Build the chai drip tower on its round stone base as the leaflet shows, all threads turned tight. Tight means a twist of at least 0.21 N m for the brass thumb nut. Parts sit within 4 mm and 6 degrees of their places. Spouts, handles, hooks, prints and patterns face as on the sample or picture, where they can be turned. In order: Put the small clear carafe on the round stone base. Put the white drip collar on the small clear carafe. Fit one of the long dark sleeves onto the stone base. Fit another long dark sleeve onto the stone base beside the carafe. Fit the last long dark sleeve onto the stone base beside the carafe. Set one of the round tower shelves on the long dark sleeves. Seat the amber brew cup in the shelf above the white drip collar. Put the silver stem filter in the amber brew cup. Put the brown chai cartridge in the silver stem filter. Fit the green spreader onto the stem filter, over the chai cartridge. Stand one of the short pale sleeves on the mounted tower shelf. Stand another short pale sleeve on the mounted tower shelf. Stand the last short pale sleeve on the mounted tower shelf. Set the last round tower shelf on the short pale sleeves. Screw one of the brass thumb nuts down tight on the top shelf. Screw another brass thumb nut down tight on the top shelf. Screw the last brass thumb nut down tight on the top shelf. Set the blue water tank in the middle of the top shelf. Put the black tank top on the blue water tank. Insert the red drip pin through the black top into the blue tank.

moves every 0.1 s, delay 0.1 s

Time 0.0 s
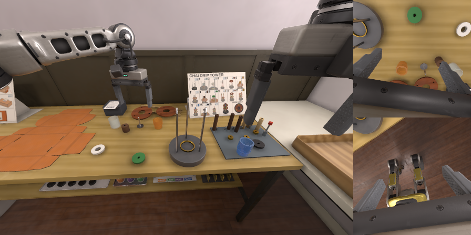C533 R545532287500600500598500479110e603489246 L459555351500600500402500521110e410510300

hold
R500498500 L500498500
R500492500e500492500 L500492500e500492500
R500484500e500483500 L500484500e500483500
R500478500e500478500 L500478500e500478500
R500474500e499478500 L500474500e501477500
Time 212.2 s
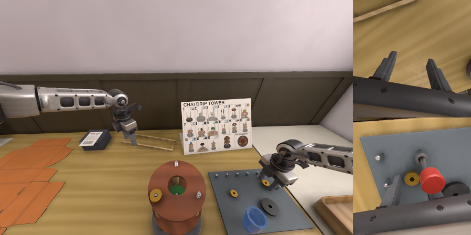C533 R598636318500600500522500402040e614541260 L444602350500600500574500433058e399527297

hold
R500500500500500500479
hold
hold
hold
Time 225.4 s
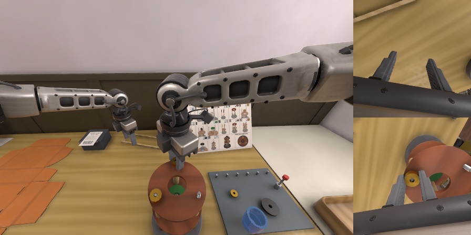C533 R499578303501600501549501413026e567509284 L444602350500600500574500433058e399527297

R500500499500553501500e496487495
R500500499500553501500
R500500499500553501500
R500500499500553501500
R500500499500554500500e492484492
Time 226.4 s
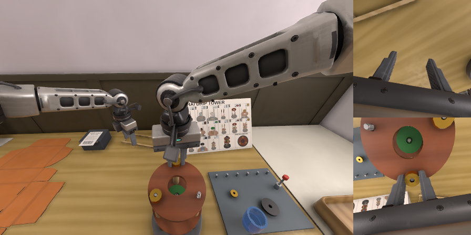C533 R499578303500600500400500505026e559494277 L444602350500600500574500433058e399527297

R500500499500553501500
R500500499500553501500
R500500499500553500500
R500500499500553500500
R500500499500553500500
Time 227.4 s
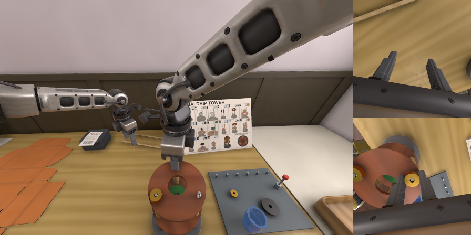C533 R499578303500600501517499599026e545481265 L444602350500600500574500433058e399527297

hold
R500500499500496500510
R500500499500477500508
R500500500500457500500
R500500500500448500500
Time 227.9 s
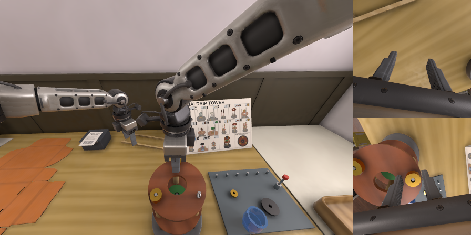C533 R499578302500600501494499600034e546482266 L444602350500600500574500433058e399527297

R500500501500447500500
R500500500500447499500
R500500500500447499500
R500500500500447500500
R500500500500447500500
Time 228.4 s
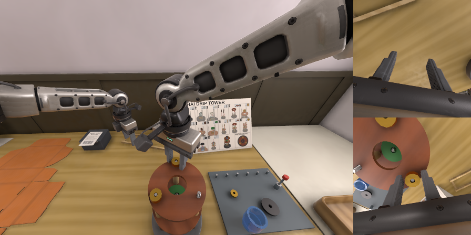C533 R499578302500600501408500538034e557491275 L444602350500600500574500433058e399527297

R500500500500447500500
R500500500500447500500e509513508
R500500500500447500500
R500500500500447499500
R500500500500447499500
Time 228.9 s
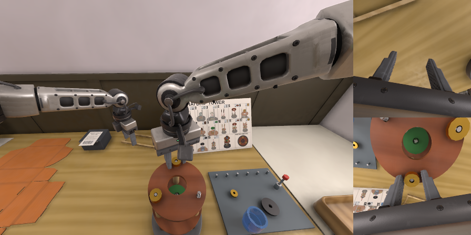C533 R499578302500600501413500450034e562497279 L444602350500600500574500433058e399527297

R500500501500447500500
R500500500500447500500
R500500500500447500500e505511505
R500501500500447500500
R500501500500447499500
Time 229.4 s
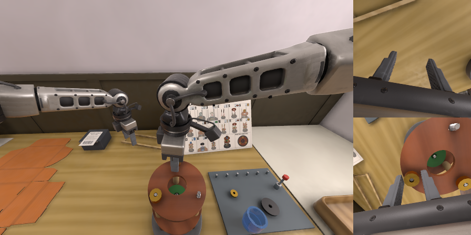C533 R499578303500600501496501400034e566505283 L444602350500600500574500433058e399527297

R500500500500447499500
R500500500500447500500
R500500500500447500500e503509503
R500500500500447499500
R500500500500447499500
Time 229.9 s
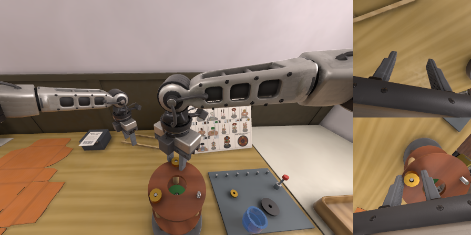C533 R499578303500600501583501444034e568512285 L444602350500600500574500433058e399527297

R499500500500447500500
R500500500500447500500
R500500500500447499500e501507502
R500500500500447499500
R500500500500446499500
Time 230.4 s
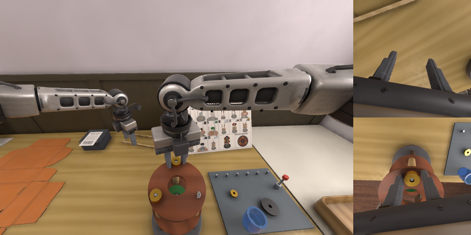C533 R499578303500600501592500540034e569517287 L444602350500600500574500433058e399527297

R500500500500446500500
R500500500500451500500
R500500500500470499500
R500500500500489499500
R500500500500498500500
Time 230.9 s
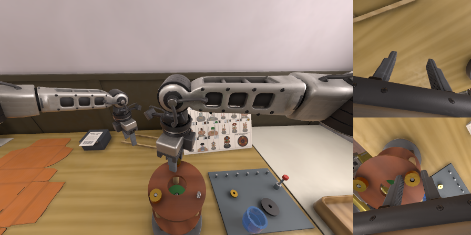C533 R499578303500600501537499593034e570522288 L444602350500600500574500433058e399527297

hold
R500500500500504500483
R500500500500523500500e500492498
R500500500500543500500
R499500500500552501500
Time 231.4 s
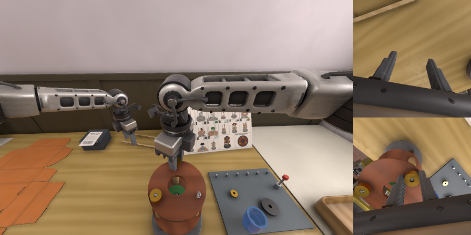C533 R499578303500600501557499582027e569520287 L444602350500600500574500433058e399527297

R499500500500553501500
R500500500500553501500
R500500500500553501500
R500500500500553501500e498489497
R500500500500554501500
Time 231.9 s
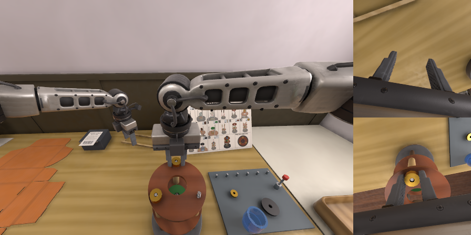C533 R499578303500600500600500495027e569516286 L444602350500600500574500433058e399527297

R500500500500554501500
R500500500501553501500
R500500500501553501500
R500500500501553501500e497487495
R500500500500553501500
